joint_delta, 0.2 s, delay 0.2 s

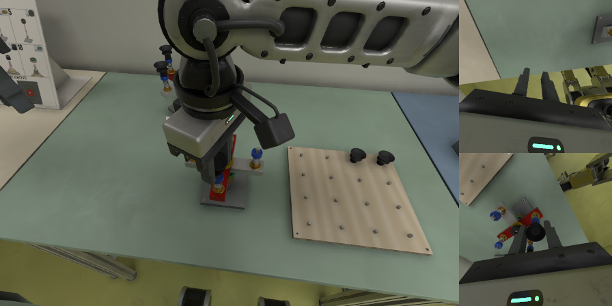R joints 94 6 -82 108 -84 97 37, 300 51 977, 0 0 -100, -91 41 0, 34. L joints 98 80 -71 118 -75 113 20, 330 349 1052, 0 0 -100, -38 -93 0, 25. Torso joints 375. Base. Camera 115 9 1242, 62 7 -78, 12 -99 0

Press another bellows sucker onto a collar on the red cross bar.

R490501489504487491500466 B500500500
